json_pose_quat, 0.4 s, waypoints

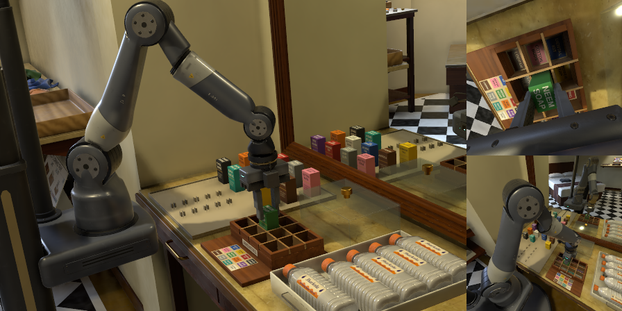R 391 -246 89, 0 0 -100, 100 -7 0, 32. Base. Camera -308 -1479 700, 43 85 -31, 87 -48 -10
{"arm": {"position": [0.391, -0.246, 0.089], "rotation": [0.000, 0.731, 0.682, 0.000], "gripper": 0.032}, "base": [0.000, 0.000, 0.000]}

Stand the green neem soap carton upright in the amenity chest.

{"arm": {"position": [0.392, -0.246, 0.076], "rotation": [0.001, 0.731, 0.682, -0.001], "gripper": 0.047}}
